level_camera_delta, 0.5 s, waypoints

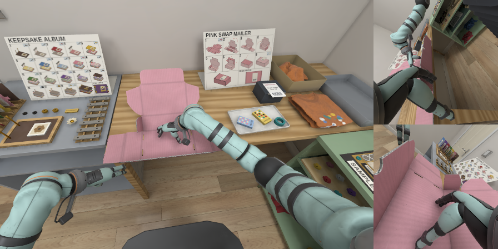R -66 557 371, -3 100 2, -94 -4 35, 81, tips 12 -11 103, 18 87 105, 3 89 105. L -257 543 191, -6 95 30, -86 10 -50, 75, tips 12 5 105, 18 -83 105, 3 -83 105. Base. Head -8 43. Camera 1349, 2 78 63, 100 -2 0

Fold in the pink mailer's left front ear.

R501509499500500500500t501502501i500501500m501500501 L496513524504500501501t500500500i500500500m500501500 B500500500
